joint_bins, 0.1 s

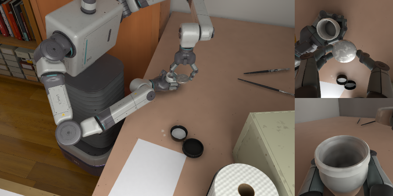R joints 61 34 -66 113 -141 22 -75, 537 136 845, 46 86 -22, 88 -47 0, 0, tips 0 -6 141, 12 6 142, -12 3 141. L joints 134 28 -114 89 -65 81 79, 580 72 932, 0 0 -100, 90 43 0, 57, tips 0 39 145, 12 -34 147, -12 -35 147. Torso joints 133. Camera 919 -801 1728, -36 60 -71, 85 53 1

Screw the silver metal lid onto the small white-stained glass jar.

128 128 128 128 128 128 128 0 128 128 128 128 128 128 128 128 128 128 129 128 130 128 128 129 84 128 128 128 128 128 128 128 128 128 128
